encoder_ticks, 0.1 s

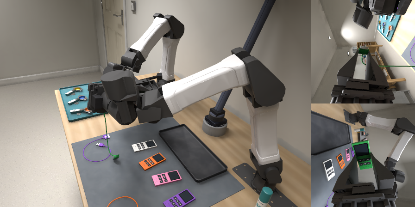R joints 18 -6 130 27 13 23, 234 -65 172, -20 96 -20, -14 17 98, 39. L joints 25 18 98 -16 32 69, 417 -52 259, 11 -99 -10, 19 11 -97, 25. Camera 581 540 561, -41 -76 -51, -89 46 2
2254,1983,3532,2359,2196,2309,39,2334,2258,3164,1864,2409,2837,25

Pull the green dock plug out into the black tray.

2257,2015,3442,2580,2268,2125,29,2337,2245,3010,2113,2411,2702,15
